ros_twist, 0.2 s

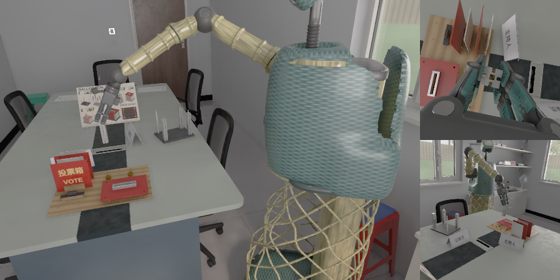R 984 -28 306, 44 20 -88, 42 -91 0, 24. Base. Camera 115 1123 780, 25 -88 -41, -97 -26 -3

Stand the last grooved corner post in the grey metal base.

twist: {linear: {x: -0.015, y: -0.216, z: 0.114}, angular: {x: 0.01, y: 0.01, z: -0.50}}
gripper: {position: 0.000}
cmd_vel: {linear: {x: 0.000, y: 0.000}, angular: {z: 0.00}}
